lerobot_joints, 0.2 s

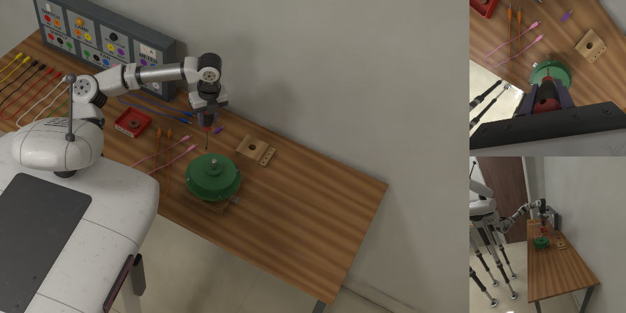R joints -34 111 70 100 65 104 66, 666 -166 258, 1 -1 -100, 66 -75 1, 32. Torso joints 553. Base. Camera -461 -525 1569, 61 14 -78, 32 -94 8
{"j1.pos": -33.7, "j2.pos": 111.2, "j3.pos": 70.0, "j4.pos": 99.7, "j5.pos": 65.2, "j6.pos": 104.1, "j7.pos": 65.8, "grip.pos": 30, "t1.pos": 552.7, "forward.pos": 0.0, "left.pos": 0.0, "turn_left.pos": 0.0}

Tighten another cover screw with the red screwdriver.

{"j1.pos": -36.1, "j2.pos": 115.3, "j3.pos": 71.6, "j4.pos": 101.7, "j5.pos": 61.0, "j6.pos": 101.0, "j7.pos": 40.2, "grip.pos": 1, "t1.pos": 552.3, "forward.pos": 0.2, "left.pos": -0.1, "turn_left.pos": 0.0}
